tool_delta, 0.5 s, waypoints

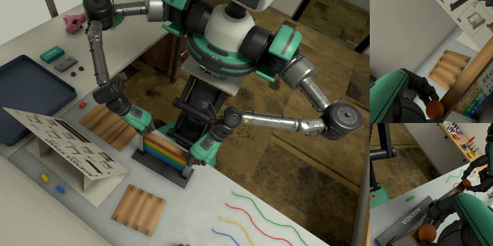R -48 762 436, -1 100 0, 99 1 -14, 22, tips 15 28 124, 24 64 125, 6 65 125, -9 40 58, -21 40 53. L 158 763 327, 1 100 0, 72 -1 69, 22, tips 16 -28 124, 24 -65 125, 6 -65 125, -10 -41 58, -21 -40 53. Base. Camera 990, 13 84 52, 99 -16 0

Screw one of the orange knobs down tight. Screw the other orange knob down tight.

R501499500499501599485t503518495i498491497m500492497r499503497l500501498 L499499501501501600485t499485496i499508498m499507497r499499499l500500499 B500500500
